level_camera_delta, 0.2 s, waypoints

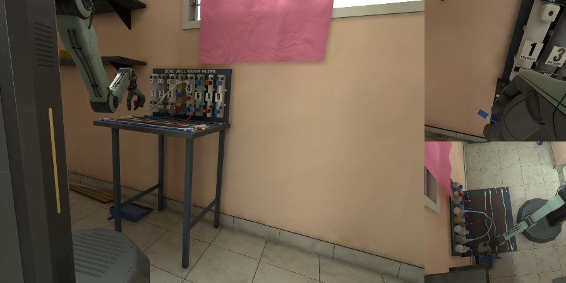R -518 105 1502, -35 91 23, 56 0 83, 12, tips 20 34 149, 21 78 150, 8 53 90, -13 48 79. Base. Camera 887, 1 20 98, 100 -5 0

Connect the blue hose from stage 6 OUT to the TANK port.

R500500500501500501499t500500500i500500500m500500500r500500500 B500500500
